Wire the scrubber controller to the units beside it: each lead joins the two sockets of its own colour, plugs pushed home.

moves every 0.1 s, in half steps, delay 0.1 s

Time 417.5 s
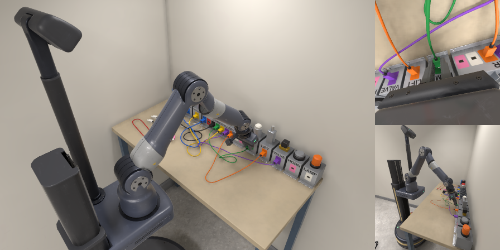C536 R570718499531591529431500572017e499608451

R517498517
hold
hold
R505498503
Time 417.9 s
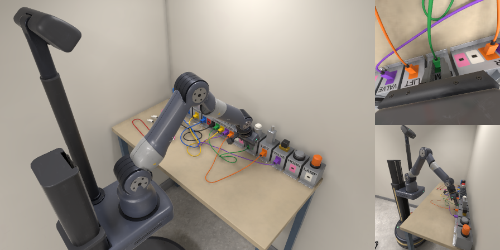C536 R571718500530591528431500572017e499609452

R500498500
R497498497
R496498495
hold
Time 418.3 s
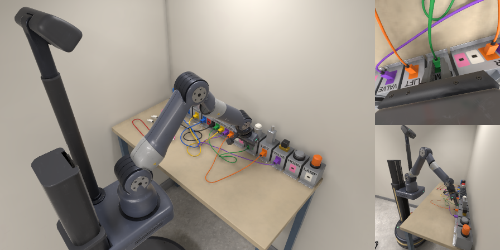C536 R571718500531590529431501572017e499609452

hold
hold
R496498495500500500510
R496498495500500500506
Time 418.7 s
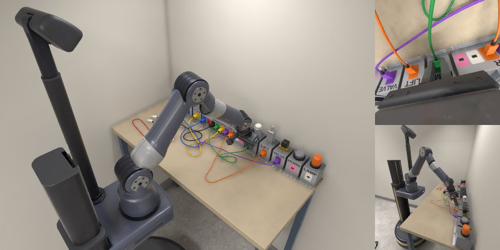C536 R571719500532590529431501572022e499609452

hold
hold
R497492497
R493482495
